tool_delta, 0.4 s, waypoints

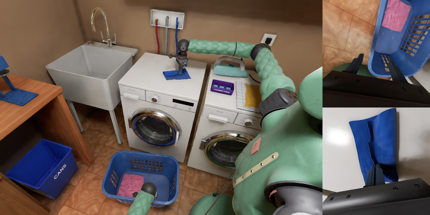R 169 665 1132, 0 100 0, -28 0 96, 2. L -29 1160 402, 4 98 19, 11 -20 97, 71. Camera 1549, 2 68 74, 100 -3 0

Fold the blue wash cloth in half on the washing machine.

R501495508500500500498 L500500500500500500500
